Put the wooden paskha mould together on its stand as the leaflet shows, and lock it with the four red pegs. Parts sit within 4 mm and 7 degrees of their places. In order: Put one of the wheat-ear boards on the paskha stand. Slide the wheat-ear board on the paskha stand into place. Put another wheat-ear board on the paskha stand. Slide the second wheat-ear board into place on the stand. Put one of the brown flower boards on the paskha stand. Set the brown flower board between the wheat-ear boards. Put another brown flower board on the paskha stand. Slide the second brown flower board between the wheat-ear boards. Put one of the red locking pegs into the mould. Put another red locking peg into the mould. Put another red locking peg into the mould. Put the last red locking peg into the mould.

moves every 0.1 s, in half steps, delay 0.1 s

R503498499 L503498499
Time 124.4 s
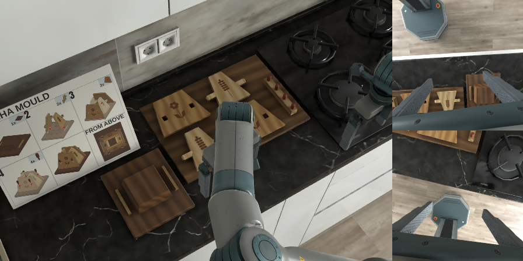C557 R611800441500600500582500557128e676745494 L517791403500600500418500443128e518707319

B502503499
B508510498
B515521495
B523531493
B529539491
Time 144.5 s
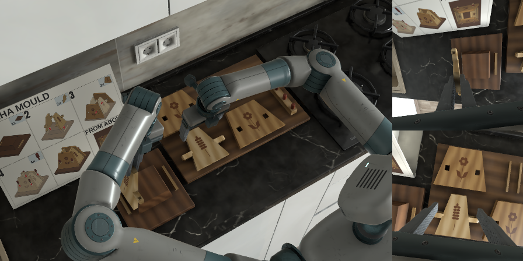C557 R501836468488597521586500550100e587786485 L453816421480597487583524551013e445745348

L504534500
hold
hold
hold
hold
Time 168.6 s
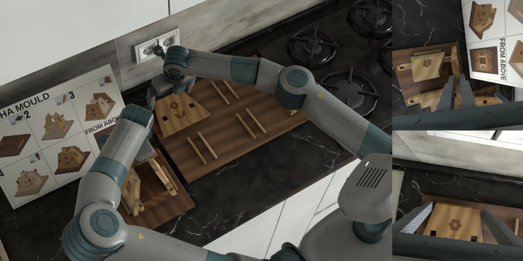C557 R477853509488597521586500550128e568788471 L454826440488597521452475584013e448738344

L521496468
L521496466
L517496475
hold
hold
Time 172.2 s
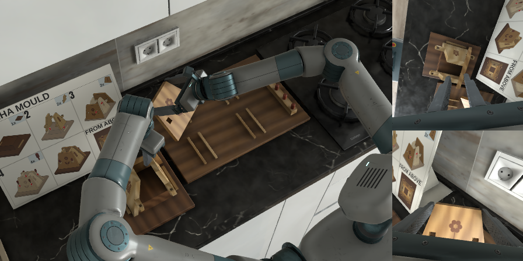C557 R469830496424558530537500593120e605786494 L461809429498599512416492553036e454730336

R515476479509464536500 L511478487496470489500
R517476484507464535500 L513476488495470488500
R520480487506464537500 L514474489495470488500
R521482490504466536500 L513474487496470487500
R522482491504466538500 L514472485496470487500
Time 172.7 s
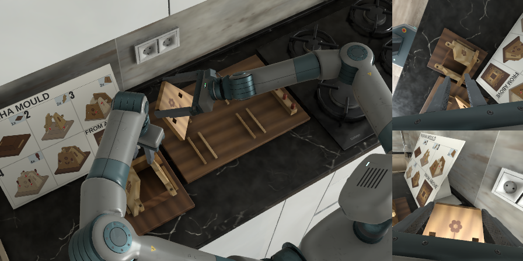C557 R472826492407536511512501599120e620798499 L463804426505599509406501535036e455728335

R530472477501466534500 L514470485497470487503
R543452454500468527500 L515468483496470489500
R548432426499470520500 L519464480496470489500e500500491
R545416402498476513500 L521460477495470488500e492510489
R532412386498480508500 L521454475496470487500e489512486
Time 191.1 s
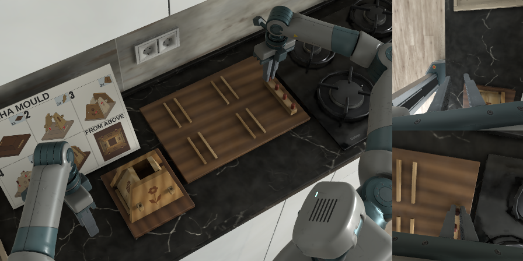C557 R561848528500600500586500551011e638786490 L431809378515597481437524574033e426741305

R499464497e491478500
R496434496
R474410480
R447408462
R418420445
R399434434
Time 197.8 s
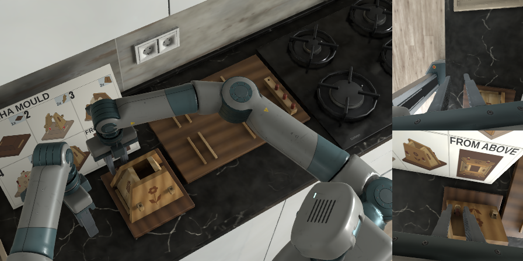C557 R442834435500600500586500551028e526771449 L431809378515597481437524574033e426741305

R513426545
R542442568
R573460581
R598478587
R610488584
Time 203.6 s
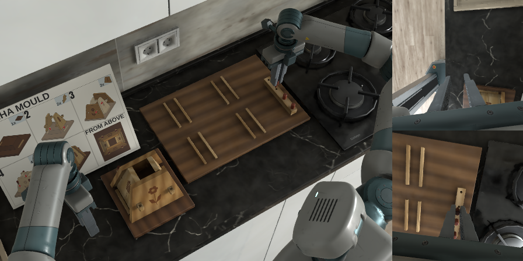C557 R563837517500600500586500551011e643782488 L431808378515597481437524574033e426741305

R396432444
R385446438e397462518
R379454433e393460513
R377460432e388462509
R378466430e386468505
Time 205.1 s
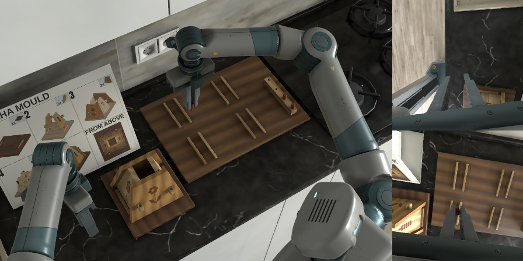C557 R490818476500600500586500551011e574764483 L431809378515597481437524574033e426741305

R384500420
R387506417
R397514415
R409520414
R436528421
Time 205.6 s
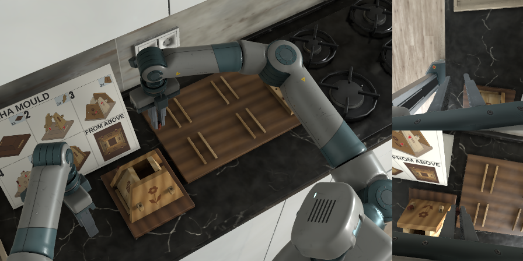C557 R467820459501600500586500551011e551765471 L430809378515597481437524574033e426741305

R464534433e456510471
R490538448e480514490
R506538461
R513528475
hold
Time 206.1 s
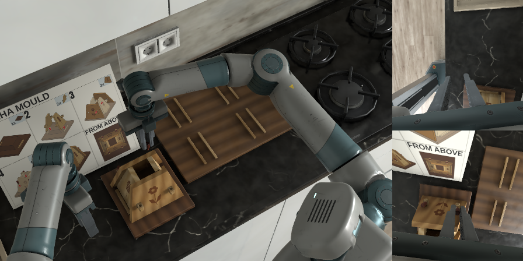C557 R463827448500600500586500551011e546767468 L431809378515597481437524574033e426741305

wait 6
R504498502
hold
hold
R504504500
R504508500
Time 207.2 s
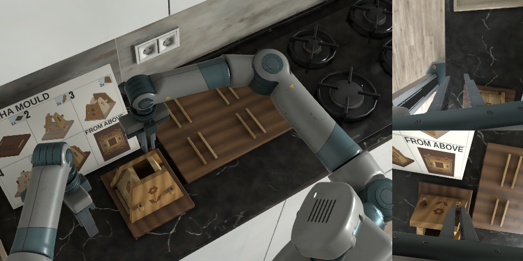C557 R464828448500600500586500551011e546767469 L431809378515597481437524574033e426741305

R504514502
R504518502
R504520502
R504524500
R504526497
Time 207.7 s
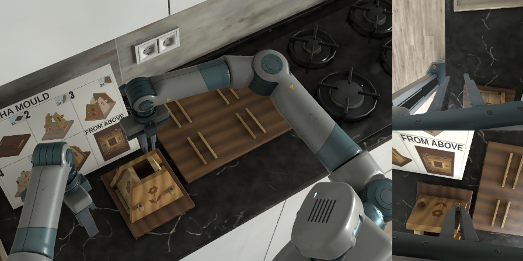C557 R464832448500600500586500551011e546770470 L431809378515597481437524574033e426741305

R504526497
R504518497
hold
R504502500
hold
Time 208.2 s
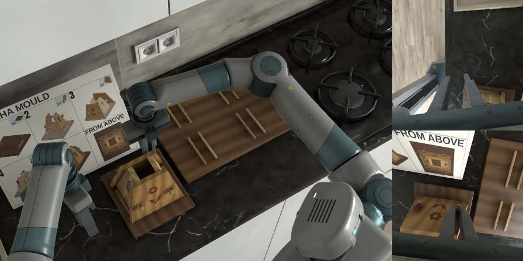C557 R464836448500600500586500551011e546772470 L431809378515597481437524574033e426741305

hold
R503500499500500500517
hold
R503500499
hold
R505482503
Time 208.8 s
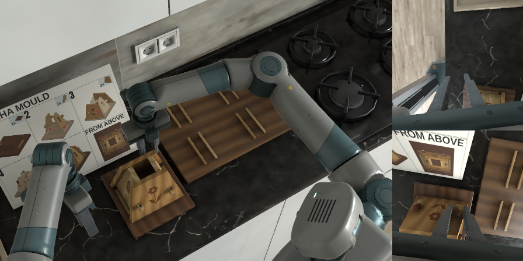C557 R464836448500600500586500551028e546772470 L431809378515597481437524574033e426741305

R504454509
R516434526
R537430547
R565444566
R594464576
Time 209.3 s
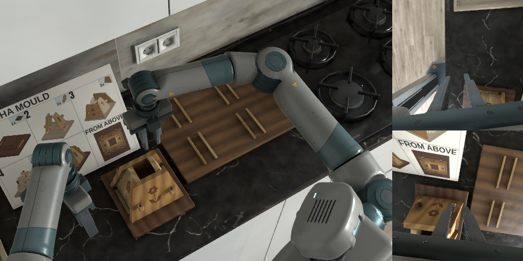C557 R468826454500600500586500551028e552767473 L430809378515597481437524574033e426741305

R615484575
R625498572e615502560
R628506566e620508555
R629510564e621512549
R630514563e623518544
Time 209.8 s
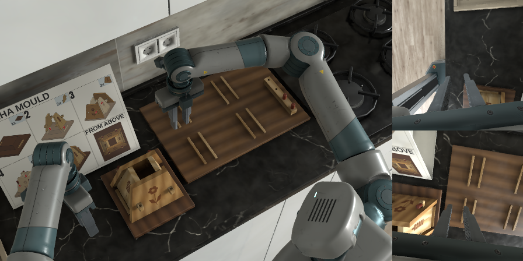C557 R492825469499600500586501551028e576767485 L431809378515597481437524574033e426741305

R632516562e624520538
R633518560499502497503e625524531
R634520558e624524524
R632520557e625526518
R632520557e629526511
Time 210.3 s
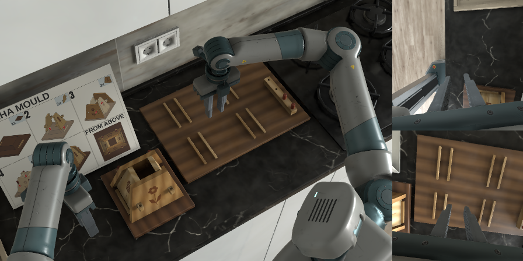C557 R516828480500600500587500550031e597770491 L431809378515597481437524574033e426741305

R632518557
R632520557
R632518555
R632520555
R632518555e620528479
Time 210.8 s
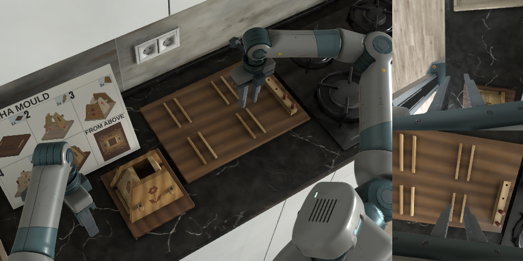C557 R545833494500600500587500550031e629777491 L431809378515597481437524574033e426741305

R633520555e616526473
R632518555e609526470
R630518554e602524466
R606514544
R567508527
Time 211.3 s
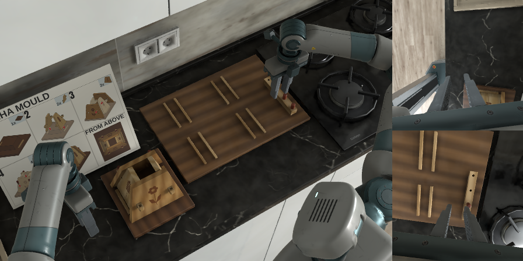C557 R571837505500600500587501550031e652783485 L431808378515597481437524574033e426741305

hold
hold
hold
hold
R502498496
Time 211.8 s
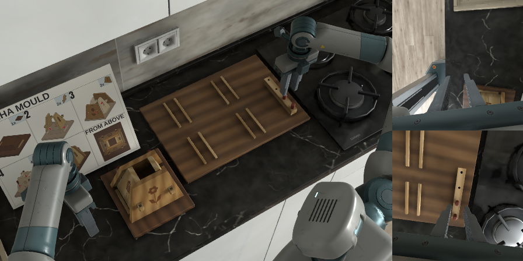C557 R574838507500600500587500550031e655783484 L431809378515597481437524574033e426741305

hold
R499512497
R497534496
R497552496502498501495
R497556496
R499544497
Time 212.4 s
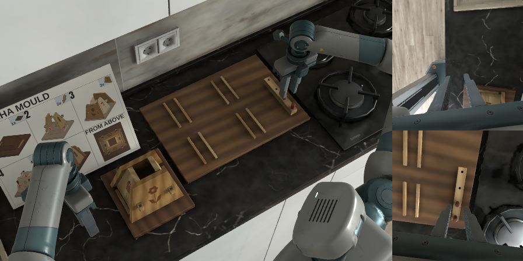C557 R574843507500600500586500550026e656786484 L431809378515597481437524574033e426741305

R499526497
hold
hold
R501498498500500500474
R501498498
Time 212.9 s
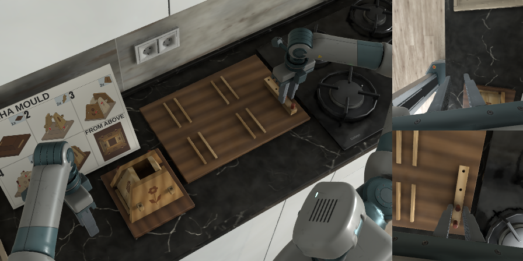C557 R574848506500600501586500551026e656787484 L431809378515597481437524574033e426741305

hold
hold
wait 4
R497498496
hold
hold
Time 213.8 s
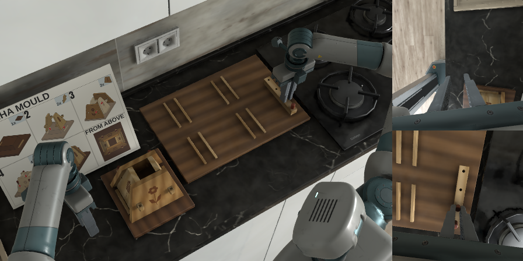C557 R574848506500600500586500551011e656787484 L431809378515597481437524574033e426741305

hold
R500466496
R497436492
R479412476
R460410455
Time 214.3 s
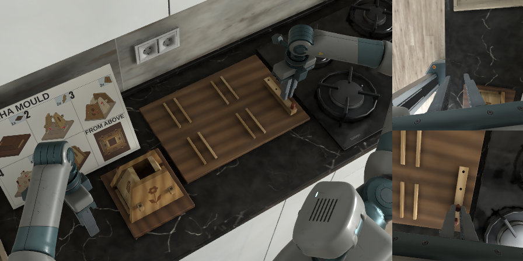C557 R573841506500600501586500551011e655785484 L431808378515597481437524574033e426741305

R438422431e444458519
R426436416e431458521
R415448406e422454521
R411456400
R410462399
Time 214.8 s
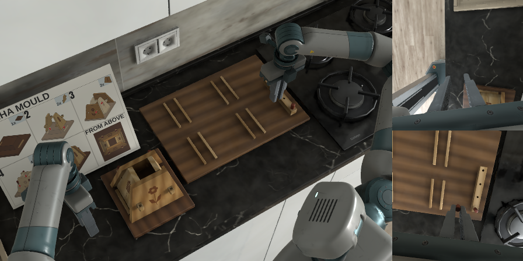C557 R560828492500600501586499551011e645778487 L431809378515597481437524574033e426741305

R409466396
R408470398e397460513
R408474398e391458508
R408478398e386458504
R407480395e380462498
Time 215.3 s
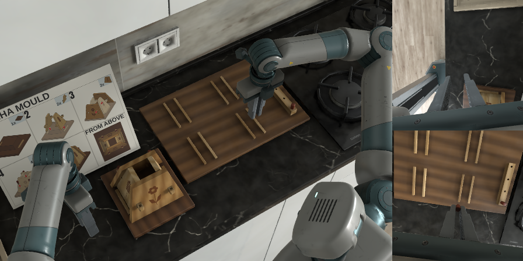C557 R541822471500600501586499551011e625769490 L431809378515597481437524574033e426741305

R406480397e378462493
R406482397e375466487
R405484399e373470481
R405486399e372470474
R404488401e373472468
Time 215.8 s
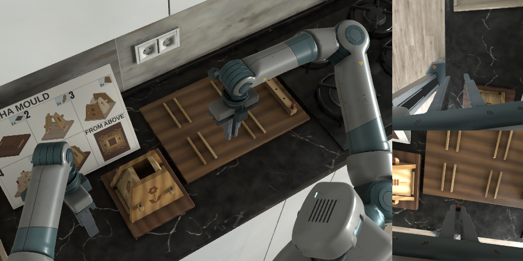C557 R519819449501600501586499551011e594759487 L431809378515597481437524574033e426741305

R404490401e375472460
R404492401e376478454
R403492403499500502500e377482447
R402494402e379486442
R401496403e380490436
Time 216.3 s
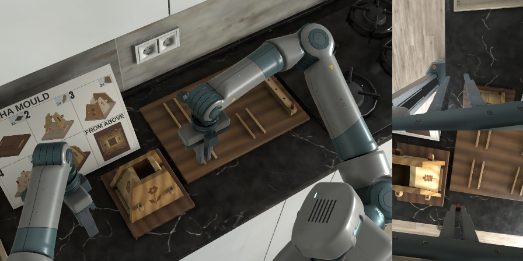C557 R501817431501600501586499551011e573755479 L431809378515597481437524574033e426741305

R400500405e383494430
R399504407e386500428
R397508411e389504422
R395512414e394508418
R397518424
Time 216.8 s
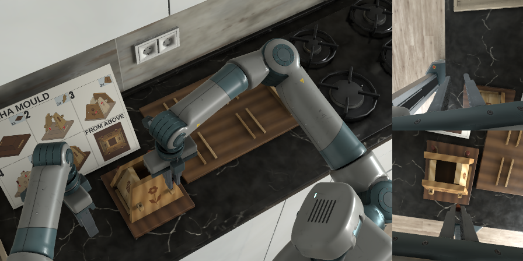C557 R478818410501600500586499551011e545753461 L431809378515597481437524574033e426741305

R402524436
R419532460
R437536482
R459540506
R474538521
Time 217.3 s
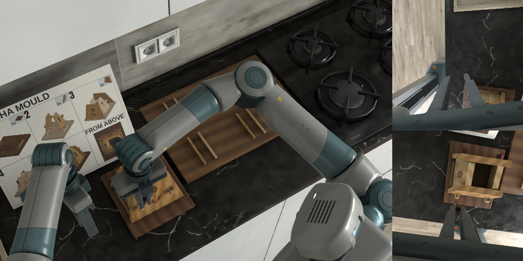C557 R462824401501600500586499551011e532757451 L430809378515597481437524574033e426741305

R487526521
hold
hold
hold
R503498499
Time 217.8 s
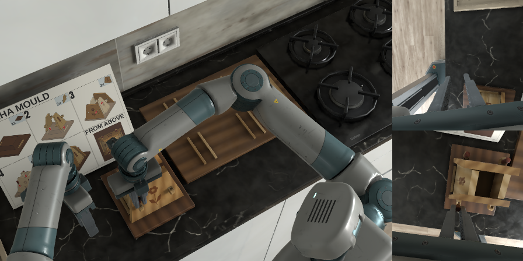C557 R459828404500600500586500551011e531761451 L431809378515597481437524574033e426741305

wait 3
R504498500
hold
R505498503
hold
hold
R503498499
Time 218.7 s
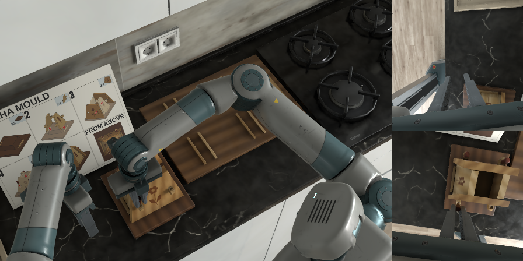C557 R460828404500600500586500551011e531761451 L431809378515597481437524574033e426741305

hold
R503502499
R504506500
R504512502
R504514502
R504518502
R504522500
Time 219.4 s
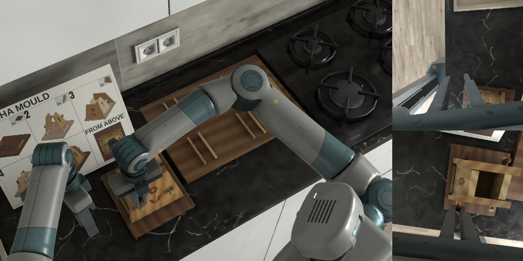C557 R460830405500600500586500551011e531762451 L431809378515597481437524574033e426741305

R504524500
R503526499
R503522499
hold
hold
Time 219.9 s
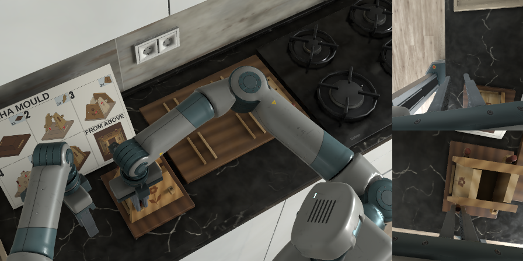C557 R460835405500600500586500551011e530765452 L431809378515597481437524574033e426741305

hold
hold
R503500499500500500517
hold
hold
